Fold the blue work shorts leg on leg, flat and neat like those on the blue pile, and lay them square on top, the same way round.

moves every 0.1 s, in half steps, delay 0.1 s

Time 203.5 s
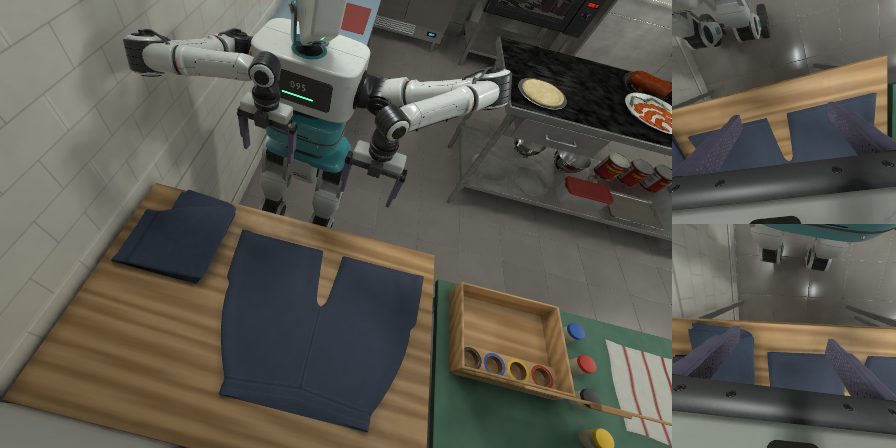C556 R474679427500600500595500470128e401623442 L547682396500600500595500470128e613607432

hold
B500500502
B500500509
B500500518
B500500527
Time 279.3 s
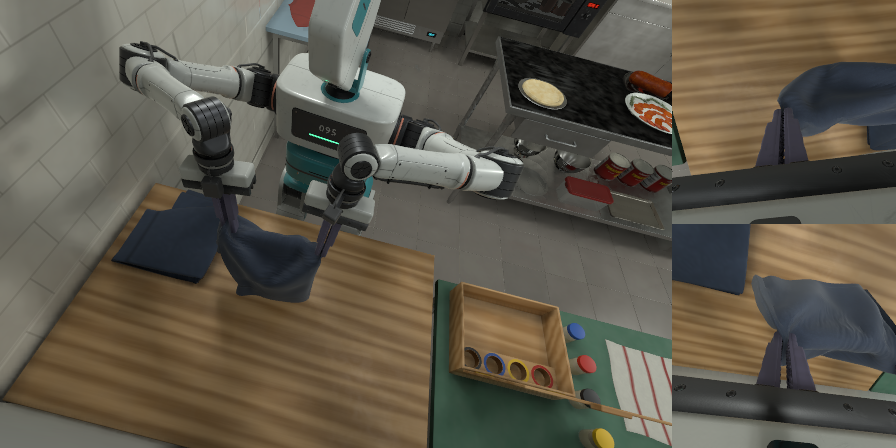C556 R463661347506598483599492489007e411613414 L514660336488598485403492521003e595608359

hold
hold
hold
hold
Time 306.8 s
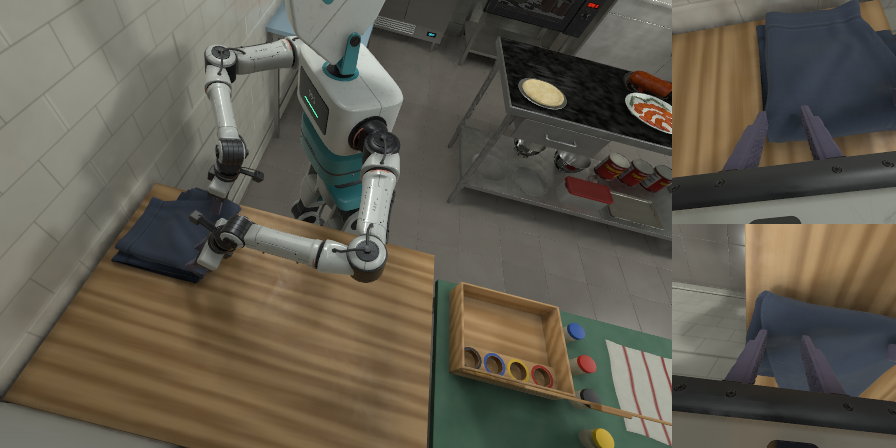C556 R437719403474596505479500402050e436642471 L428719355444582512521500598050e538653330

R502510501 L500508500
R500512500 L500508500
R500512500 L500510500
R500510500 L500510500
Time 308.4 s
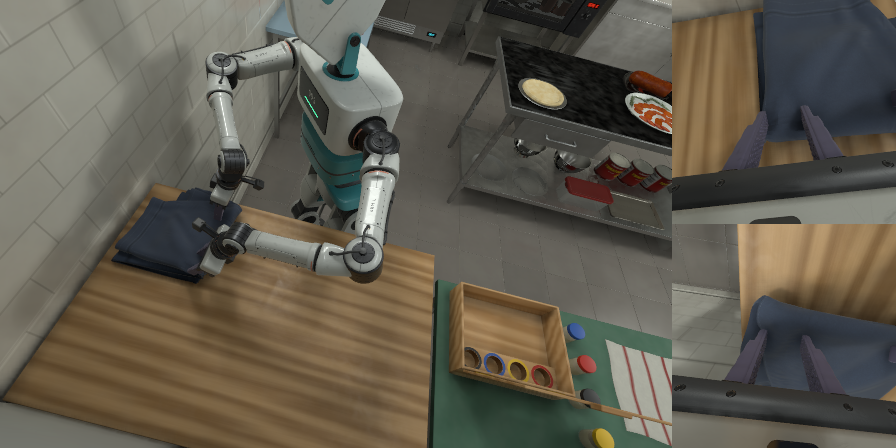C556 R437728403474596506480500402050e436647471 L428727355444582512520500598050e537655330

L501508498
R500504500
hold
hold
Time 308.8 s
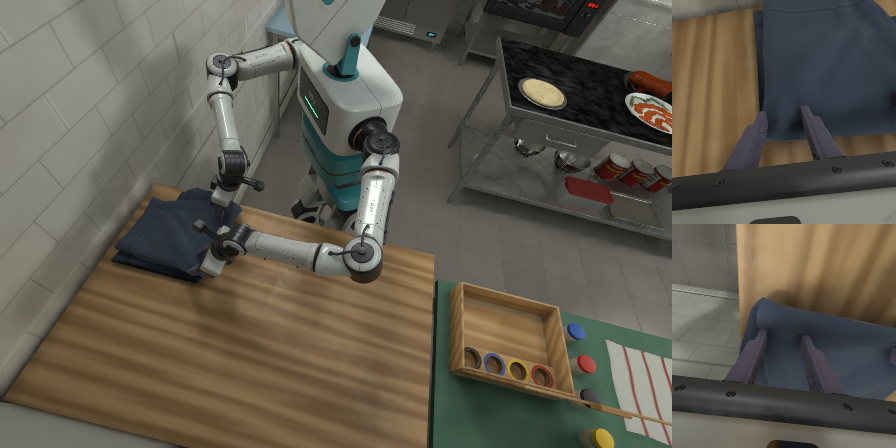C556 R437729403474596505480500402050e436648471 L428728355444582512520500598050e537655330

hold
R500496500 L500498500
R500490500 L500492500
R498484499 L500486500
R498480499 L500482500
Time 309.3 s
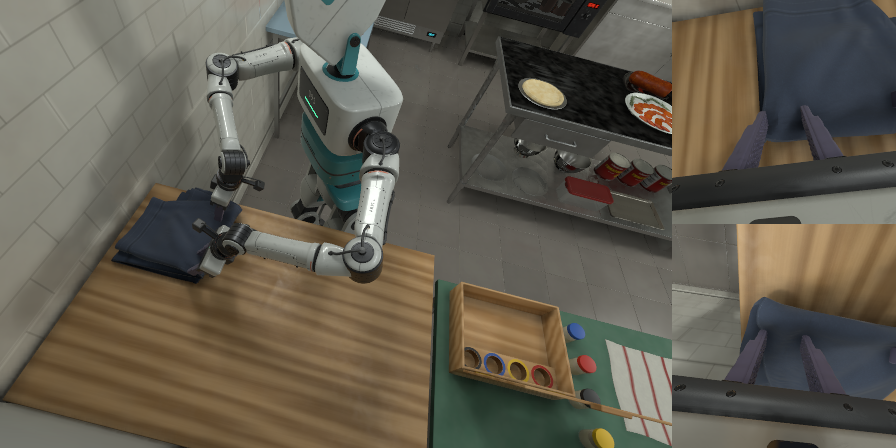C556 R437728403474597506480500402050e436647471 L428727355444582512520500598050e537655330

R500476500 L503476499
R502472501 L503470499
R501466503 L504466499
R499462504 L504464501
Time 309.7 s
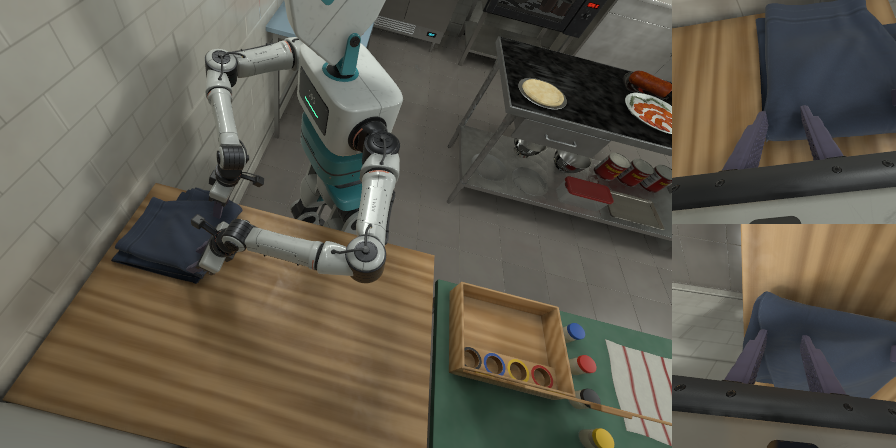C556 R437722403474596505480500402050e436643472 L429721355444582512520500598050e539653330

R501462504 L506466500
R501462504500498500540 L509468499499500502540
R501464504500494500540 L509470499499500502540
R500466506500490500540 L509472499501500503540
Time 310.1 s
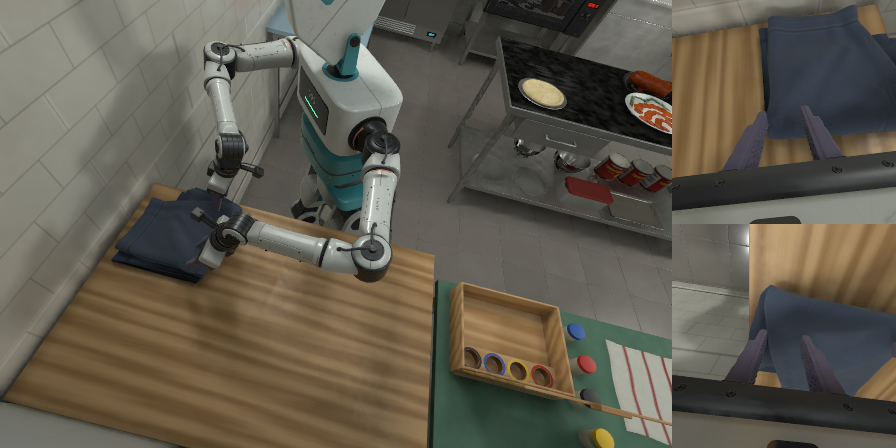C556 R437714404474597505481500402050e435638473 L430714355443582511520500598050e541650329

R497468508500490500540 L511474500501500504540
R497468509500490500540 L513474500501500504540
R498468512500490500538 L512474502501500504540
R497468516501488498500 L516474503501500504538
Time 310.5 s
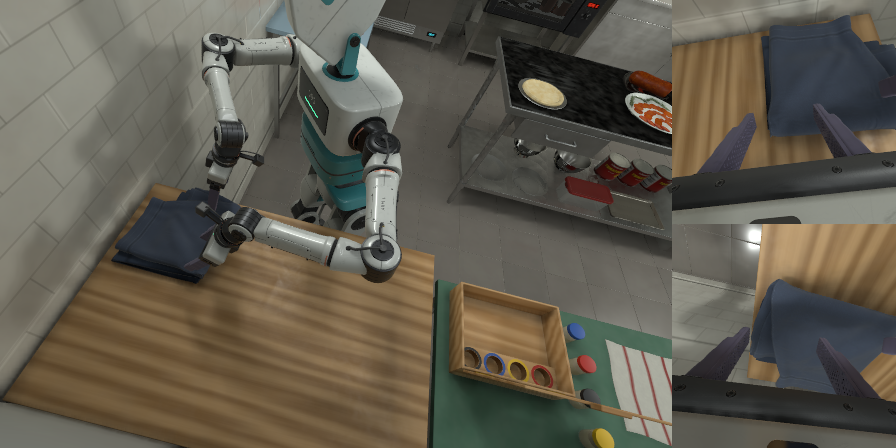C556 R437706406474596502489499401121e433634477 L433708355441580512520500598090e546649329

R494468517501488498500 L518476504501500504500
R491468518500490500500 L520478505501500504500
R493470521500490500500 L521478505501502504500
R491470525500488500500 L521476505502502505500
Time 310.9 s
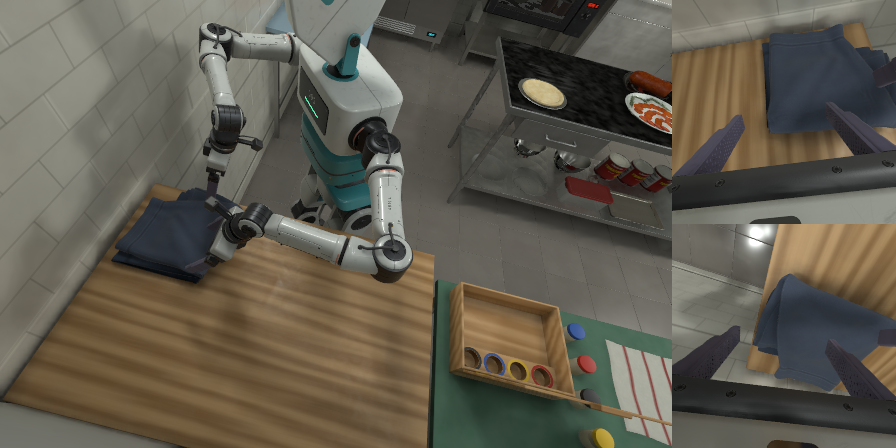C556 R435699410474597500497499400128e431631483 L437702356438578512520501598128e552648329

R489470526500488500500 L523476506
R489470526502490501500 L525478507501500503500
R488470528502490501500 L527480507501500504500
R488470530500490500500 L529482508501500504500
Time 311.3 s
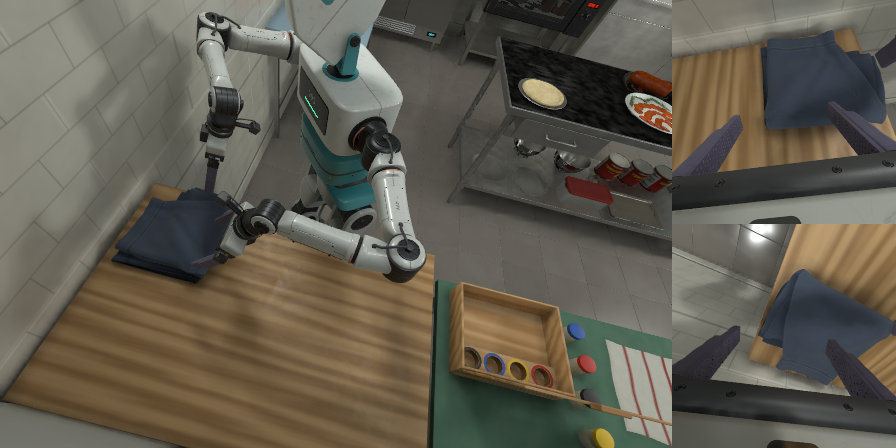C556 R433692416474597498506500400128e429627490 L442697357436576513520500598128e560648329

R487470531500490500500 L529482508501500504500
R486472533500488500500 L531482509501500504500
R486472535500488500500 L533484509501500504500
R486472535503490499500 L535484510501500504500
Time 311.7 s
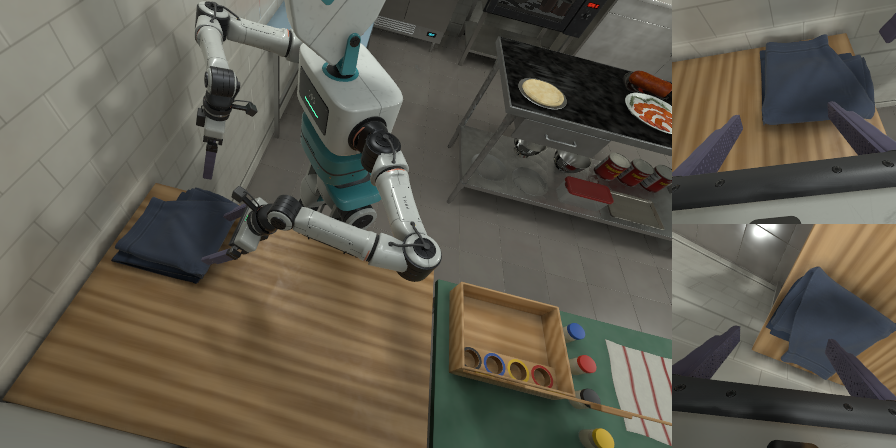C556 R430686423474597495516499401128e427625500 L449693359433573513520501598128e568647331

R485474537503490499500 L535486510503500503500
R486476535500490500500 L533488509503500503500
R492484523500494500500 L521492507
L508498503
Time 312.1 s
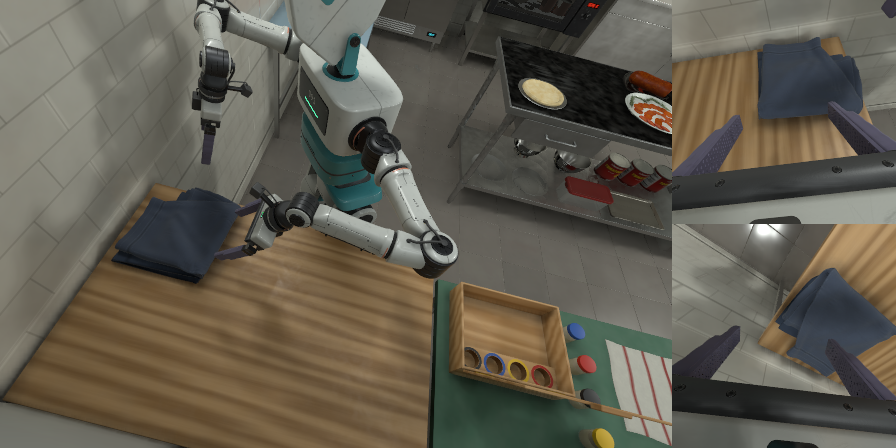C556 R427680431475597493523499403128e426624508 L457690361431571514520500598128e576647333

L501502498500502500500
R498502499
hold
hold
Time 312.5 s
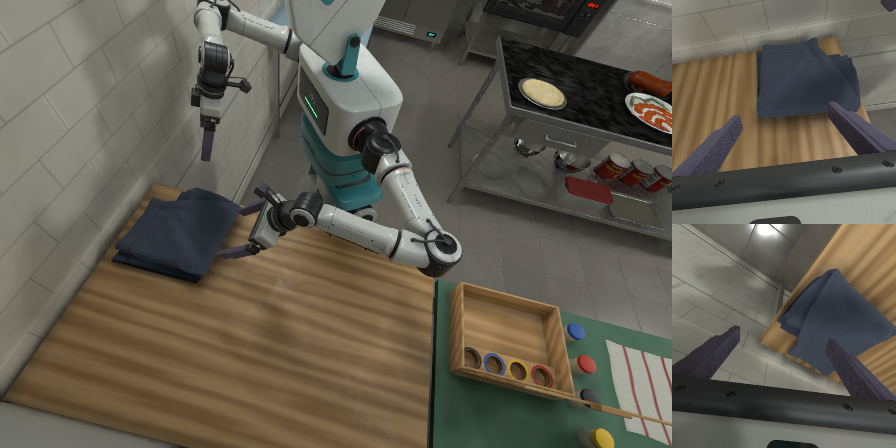C556 R427680431475597494523500403128e426624508 L457690361431571514521500598128e577647333

hold
hold
hold
hold
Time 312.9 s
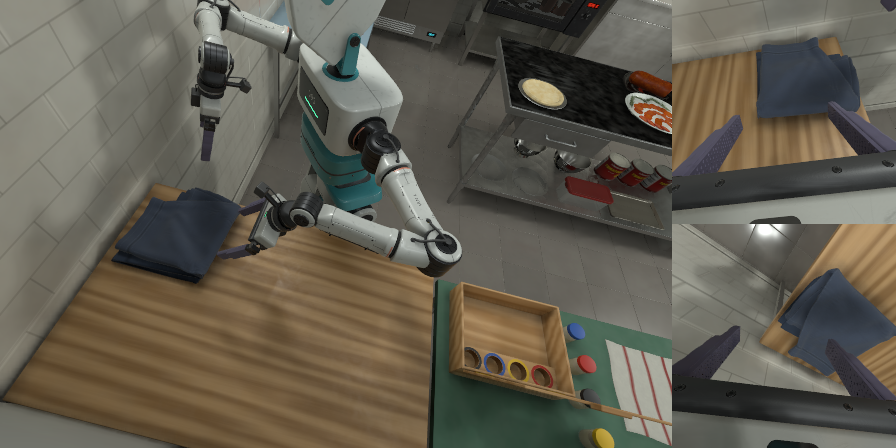C556 R427680431475597494523500403128e426624508 L457690361431571514521500598128e577647333

hold
hold
hold
hold
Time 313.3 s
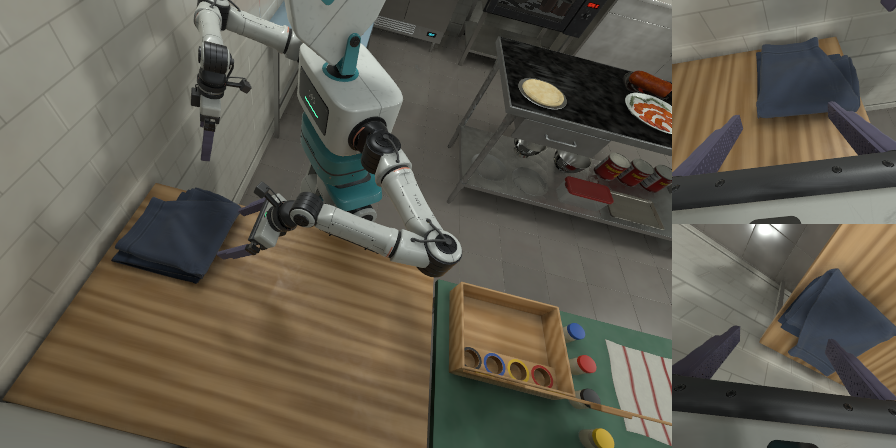C556 R427680431475597494523500403128e426624508 L457690361431571514521500598128e577647333

done
